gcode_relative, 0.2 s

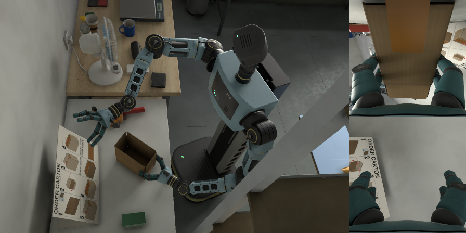R 745 -52 419, 95 31 -2, 12 -31 94, 112, tips 18 -78 124, 19 78 124, -19 78 124, -19 -78 124. L 497 62 96, 56 -83 0, 83 56 0, 105, tips 19 60 131, 19 -61 131, -19 -61 131, -19 61 131. Base. Camera 718 558 1489, -28 -44 -85, -91 39 10

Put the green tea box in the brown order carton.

T1 G91 G1 X2.0 Y-7.5 Z-13.4 A3.3 B5.7 C-4.4 S111.7
T2 G91 G1 X0.0 Y0.0 Z0.0 A0.0 B0.0 C0.0 S90.2
